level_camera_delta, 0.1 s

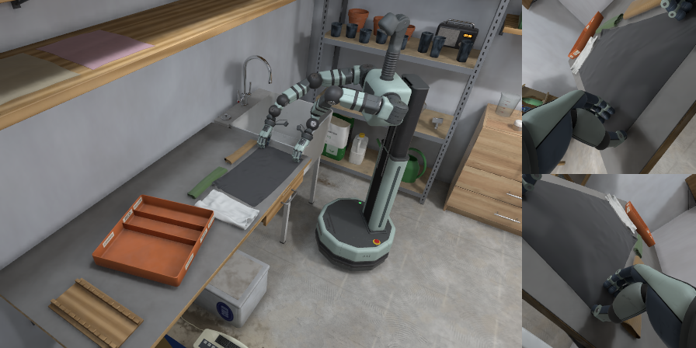R 62 1175 1746, -2 100 -3, -55 -4 -83, 33, tips 12 16 105, 18 62 105, 3 62 105, -10 63 102. L 238 1176 1631, -1 100 -3, 62 2 78, 33, tips 13 -17 104, 17 -62 106, 3 -62 105, -10 -63 102. Base. Camera 2039, 2 62 78, 100 -3 0

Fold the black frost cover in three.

R500505500500500500495t501505499i500498500m500498500r500496500 L499503499501500499497t500496500i500504499m500501500r500504500
